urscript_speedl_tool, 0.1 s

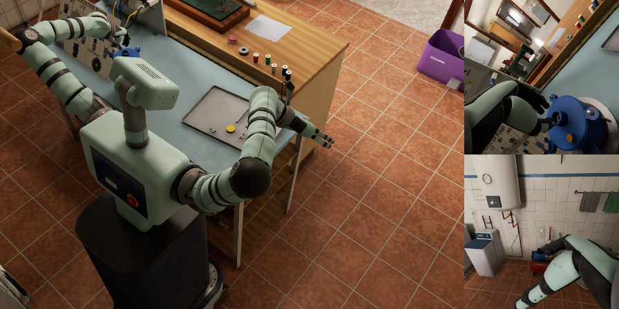R 259 959 838, 58 71 40, 59 -2 -81, 81, tips 13 -10 103, 18 89 104, 3 90 105. L -434 1142 1455, -9 99 13, -52 6 -85, 16, tips 13 -26 104, 20 -55 106, 5 -55 105. Base. Camera 1438, 1 79 62, 100 -1 0

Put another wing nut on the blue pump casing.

speedl(in_tool([0.000, 0.000, 0.000, 0.00, 0.00, 0.00]), a=5) # right
rq_move(0) # right
set_thumb([0.000, 0.000, 0.000]) # right
set_index([0.000, 0.000, 0.000]) # right
set_middle([0.000, 0.000, 0.000]) # right
speedl(in_tool([0.235, -0.006, 0.024, 0.44, 0.00, -0.01]), a=5) # left
rq_move(196) # left
set_thumb([0.000, 0.000, 0.000]) # left
set_index([0.000, 0.000, 0.000]) # left
set_middle([0.000, 0.000, 0.000]) # left
set_base([0.000, 0.000, 0.00])
